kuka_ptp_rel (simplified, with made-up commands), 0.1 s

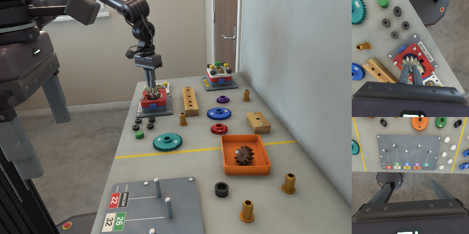R joints 14 136 -9 117 -74 44 113, 340 -437 313, 0 0 -100, 0 -100 0, 110. L joints 115 43 -123 105 -70 13 10, 477 216 121, 0 0 -100, -66 75 0, 10. Torso joints 766. Base. Camera 483 -712 470, 8 87 -49, 99 -14 -9

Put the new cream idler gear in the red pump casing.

L: PTP_REL {A1 -0.26, A2 -0.14, A3 -0.02, A4 -0.08, A5 0.19, A6 -0.17, A7 0.10}
L: GRIP(0.0)
